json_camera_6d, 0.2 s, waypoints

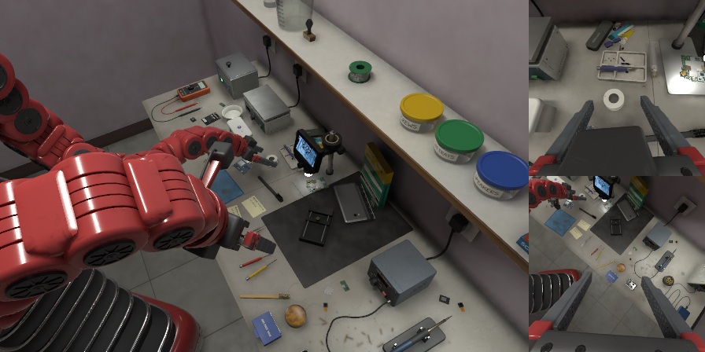R -33 92 563, 28 29 92, 88 30 -36, 80. L 8 -66 1266, 61 18 77, 55 61 -57, 76. Camera 975, -8 -64 -76
{"right": {"position": [-0.033, 0.092, 0.563], "rotation": [0.379, -0.910, 0.168, 0.882, 0.300, -0.365], "gripper": 0.080}, "left": {"position": [0.008, -0.066, 1.266], "rotation": [0.570, -0.774, -0.275, 0.548, 0.608, -0.575], "gripper": 0.076}}

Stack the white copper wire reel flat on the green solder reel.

{"right": {"position": [-0.033, 0.092, 0.563], "rotation": [0.378, -0.911, 0.167, 0.882, 0.299, -0.364], "gripper": 0.080}, "left": {"position": [0.008, -0.067, 1.274], "rotation": [0.569, -0.774, -0.277, 0.548, 0.609, -0.574], "gripper": 0.076}}
